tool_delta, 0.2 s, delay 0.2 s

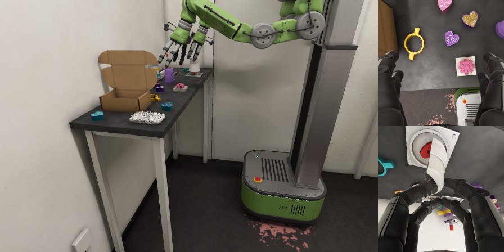R 10 200 1375, -41 91 -2, 5 1 -100, 4, tips 18 -9 147, 18 10 147, -18 5 145, -18 -6 145. L -85 165 1030, -42 91 5, 36 11 92, 126, tips 18 74 147, 18 -74 147, -18 -74 147, -18 74 147. Base. Camera 1115, -1 43 90, 100 3 0

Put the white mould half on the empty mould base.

R503501508500501500496t500516492i500477488m500482490r500518491 L500500500 B500500500
